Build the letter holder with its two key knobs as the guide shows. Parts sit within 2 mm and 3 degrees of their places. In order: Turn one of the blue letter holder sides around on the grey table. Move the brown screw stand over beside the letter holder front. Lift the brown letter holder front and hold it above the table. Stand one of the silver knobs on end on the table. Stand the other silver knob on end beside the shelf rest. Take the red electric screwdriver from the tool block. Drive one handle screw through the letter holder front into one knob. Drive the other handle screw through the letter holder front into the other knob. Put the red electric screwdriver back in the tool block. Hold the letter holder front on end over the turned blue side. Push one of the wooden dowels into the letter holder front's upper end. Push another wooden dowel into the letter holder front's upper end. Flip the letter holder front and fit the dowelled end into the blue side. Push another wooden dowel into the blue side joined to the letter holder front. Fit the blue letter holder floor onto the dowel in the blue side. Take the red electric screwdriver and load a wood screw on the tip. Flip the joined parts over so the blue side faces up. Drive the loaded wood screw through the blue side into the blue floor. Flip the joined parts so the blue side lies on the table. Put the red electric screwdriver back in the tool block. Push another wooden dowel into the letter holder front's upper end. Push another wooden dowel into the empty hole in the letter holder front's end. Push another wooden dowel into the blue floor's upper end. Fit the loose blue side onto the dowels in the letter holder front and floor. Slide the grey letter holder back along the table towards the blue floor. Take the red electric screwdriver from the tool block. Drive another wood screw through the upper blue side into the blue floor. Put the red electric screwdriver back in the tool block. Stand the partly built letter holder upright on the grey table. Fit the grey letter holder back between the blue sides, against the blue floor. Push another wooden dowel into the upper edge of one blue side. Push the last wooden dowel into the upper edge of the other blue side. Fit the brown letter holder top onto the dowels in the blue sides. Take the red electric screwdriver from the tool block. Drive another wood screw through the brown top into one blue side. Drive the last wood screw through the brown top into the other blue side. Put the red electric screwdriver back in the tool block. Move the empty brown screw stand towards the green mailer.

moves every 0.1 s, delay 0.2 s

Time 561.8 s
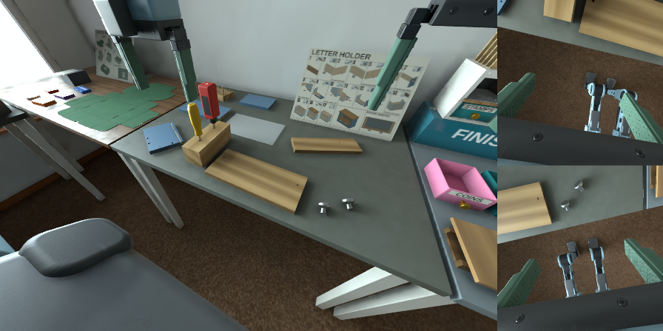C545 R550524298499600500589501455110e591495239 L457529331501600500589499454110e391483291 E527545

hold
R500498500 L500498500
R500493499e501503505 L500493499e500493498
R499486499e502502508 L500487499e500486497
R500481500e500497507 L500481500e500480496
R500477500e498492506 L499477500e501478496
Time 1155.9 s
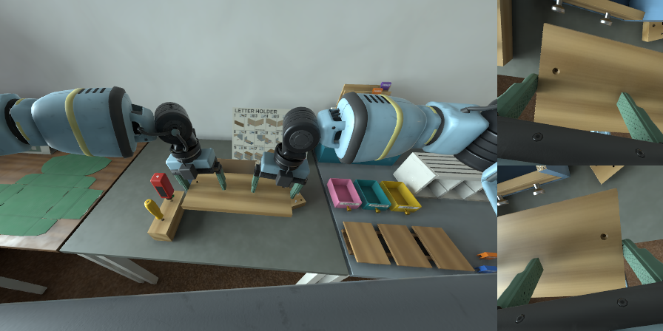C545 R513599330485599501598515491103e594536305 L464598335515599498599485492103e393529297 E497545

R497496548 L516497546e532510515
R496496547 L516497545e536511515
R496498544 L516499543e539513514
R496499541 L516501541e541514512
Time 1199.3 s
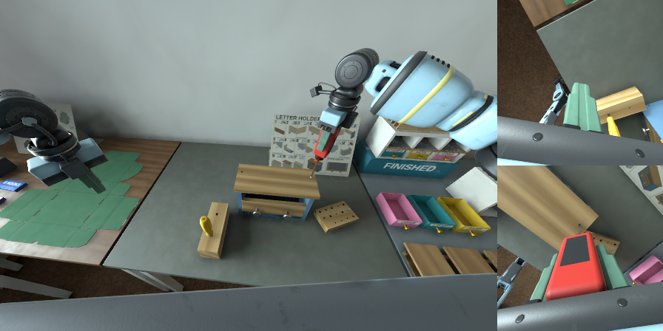C545 R555581356499600501568500573042e605540299 L396588321500600500569500573000e356532255 E497545

R502512500
hold
R502512500
hold
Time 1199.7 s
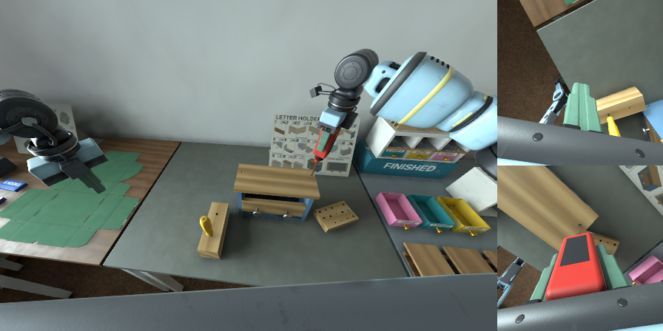C545 R555581356499600501568500573042e605540299 L396588321500600500569500573000e356532256 E497545

R502513500
hold
hold
hold
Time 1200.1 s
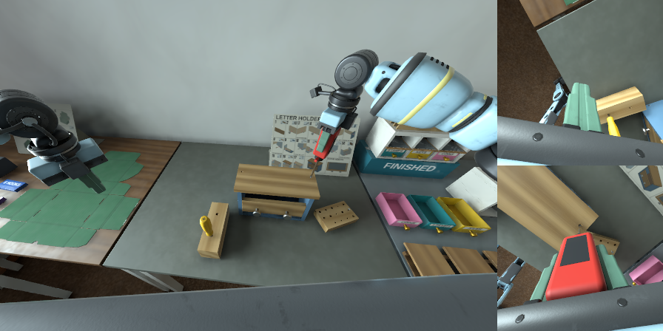C545 R555581356499600501568500573042e605540299 L396588321500600500569500573000e356532256 E497545

hold
R501512500
R501512500
hold
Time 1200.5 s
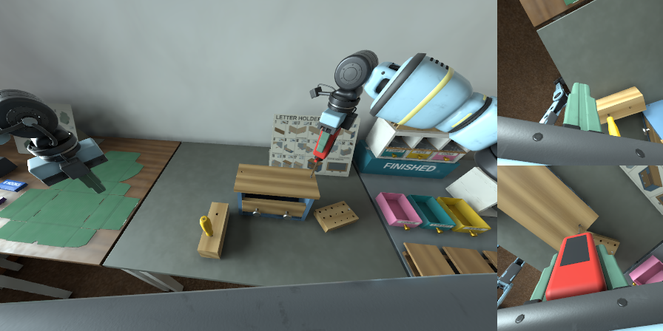C545 R555581356499600501568500573042e605540299 L396588321500600500569500573000e356532256 E497545

R502513500
hold
hold
hold
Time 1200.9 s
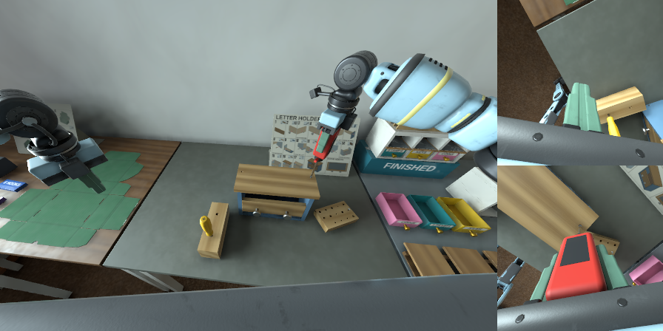C545 R555582356500600501568500573042e605540300 L396588321500600500569500573000e356532256 E497545

hold
R502513500
hold
hold
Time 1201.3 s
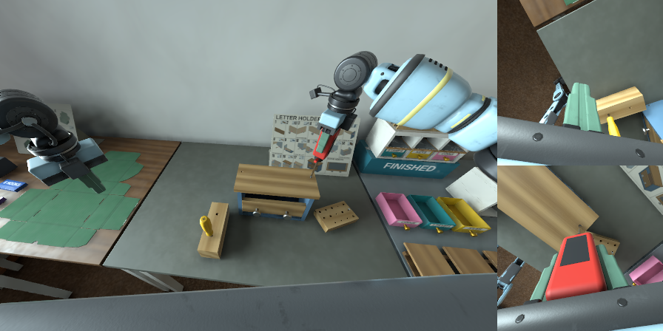C545 R555582356499600501568500573042e605540299 L396588321500600500569500573000e356532256 E497545

hold
hold
R501513500
hold
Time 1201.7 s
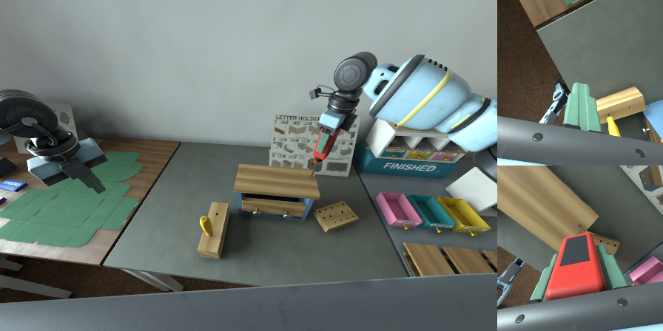C545 R555582356499600501568500574042e606540299 L396588321500600500569500573000e356532256 E497545

hold
hold
hold
R502513500
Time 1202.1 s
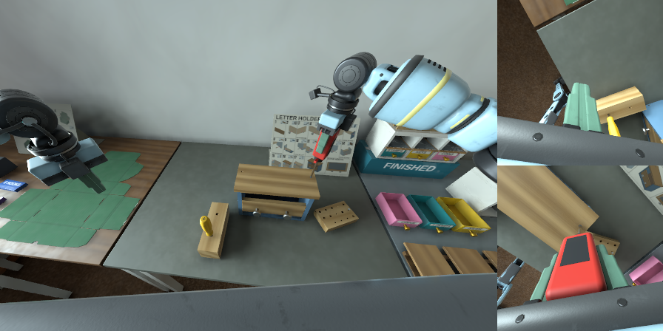C545 R555582356500600501568500574042e605541300 L396588321500600500569500573000e356532256 E497545

hold
hold
hold
hold
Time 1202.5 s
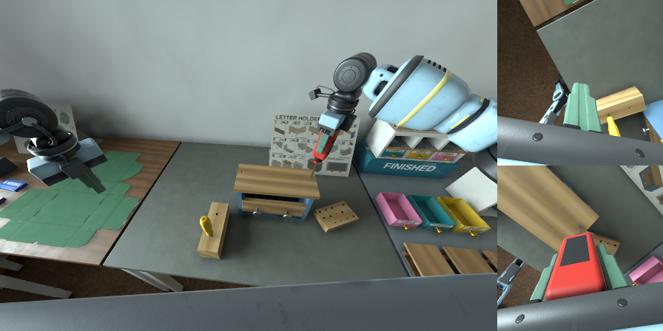C544 R555583356499600501568500574042e606541299 L396588321500600500569500573000e356532256 E497545

R502513500
hold
hold
hold
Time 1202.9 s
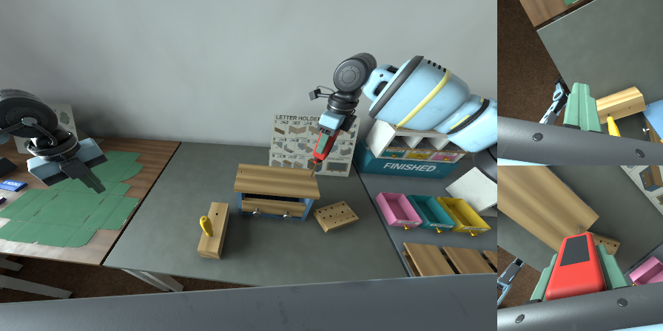C545 R555583356499600501568500574042e606541299 L396588321500600500569500573000e356532256 E497545

hold
R502513500
hold
hold
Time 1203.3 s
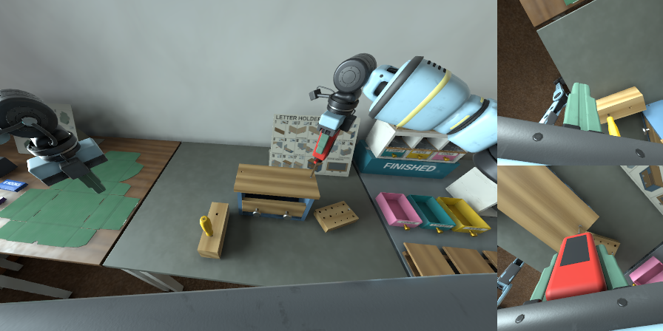C545 R555583356499600501568500574042e606541299 L396588321500600500569500573000e356532256 E497545

hold
hold
R501513500
hold
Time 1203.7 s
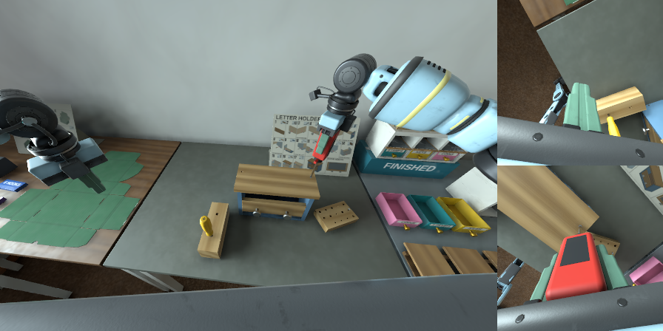C545 R555583356499600501568500574042e606541299 L396588321500600500569500573000e356532256 E497545

hold
R502513500
hold
hold
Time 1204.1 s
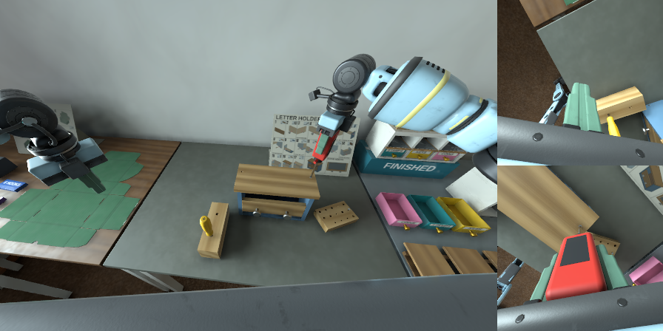C545 R555583356500600501568499574042e605541300 L396588321500600500569500573000e356532256 E497545

R502500500498501499500
R504487500
R515479497
R528479492500501499500
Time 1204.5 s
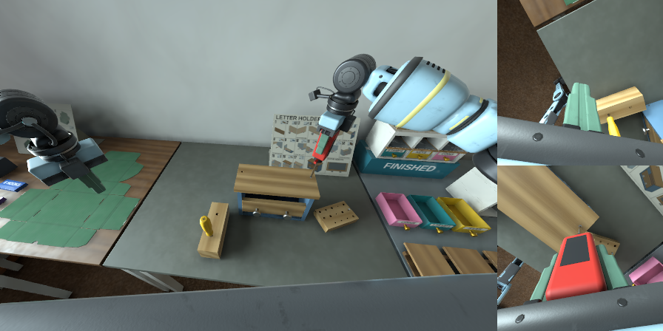C545 R555583356500600501567500574042e605541299 L396588321500600500569500573000e356532255 E497545

R541492489500502500500
R548506488499502500500
R549519489499502500500e529508473
R545527489500502500500e527509473
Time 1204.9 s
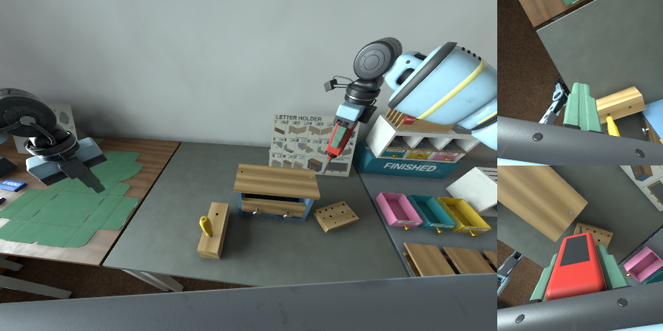C545 R569576353500600500569500572042e615540292 L396588321500600500569500573000e356532255 E497545

R540534489499502500500e523512474
R535540489499502500500
R533541491500502499500
R533543491499502499500
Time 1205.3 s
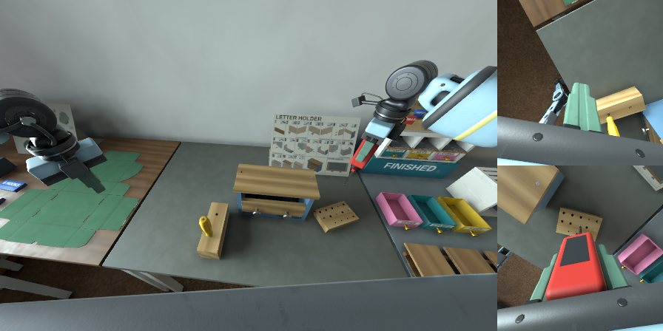C545 R586587348500600499571501570042e623543283 L396588321500600500569500573000e355532255 E497545

R529541492
R523538493500501500500
R514533495500501500500
R505526498
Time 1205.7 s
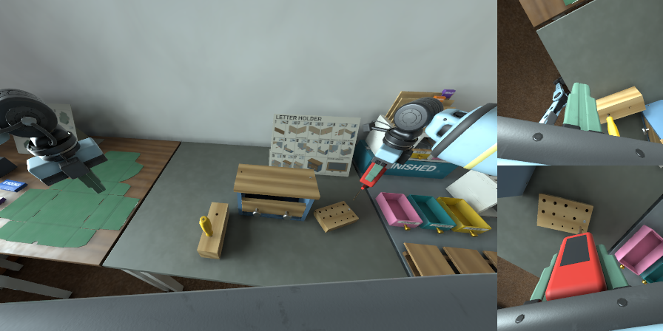C545 R599605344501600498573501569042e629549274 L396588321500600500569500573000e355532255 E497545

R500514500
hold
hold
hold
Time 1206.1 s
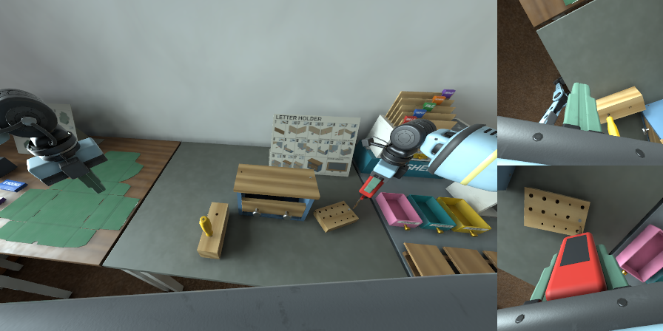C545 R603616343500600498573501568042e629553272 L396588321500600500569500573000e355532255 E497545

R498504502501500500500
R496508504502500500500
R496506503
hold
